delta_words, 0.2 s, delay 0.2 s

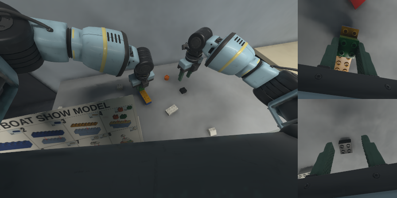R 204 419 411, 0 100 0, 88 0 48, 50. L -45 436 351, -12 97 21, 88 0 48, 31. Base. Head -4 58. Camera 502, 0 85 53, 100 0 0

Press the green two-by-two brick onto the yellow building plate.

R right 0 L down 9 close 31 B500500500 E500500
